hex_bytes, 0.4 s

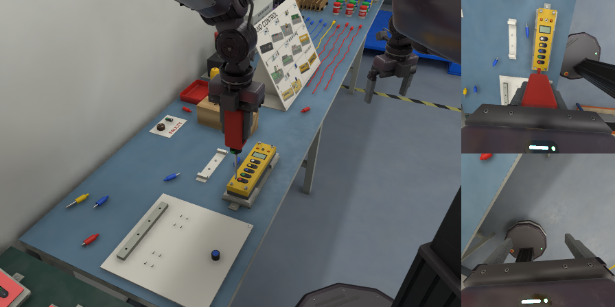R 445 558 956, 0 100 0, 94 0 33, 110. L 8 493 694, 0 100 0, 91 0 -41, 42. Base. Camera 1493, -1 63 78, 100 1 0

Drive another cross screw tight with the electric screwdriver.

7FC8047FF8008008000007F792E8007FE8058BBB63800800800
